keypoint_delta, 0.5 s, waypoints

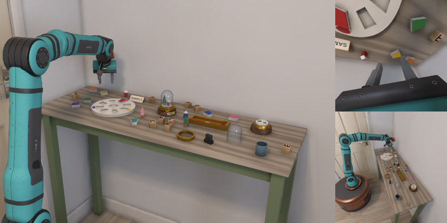R -306 570 1783, -5 90 44, -99 0 -10, 49. Camera 662, 0 38 92, 100 -1 0

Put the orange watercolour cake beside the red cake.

R387516580569489456591490545
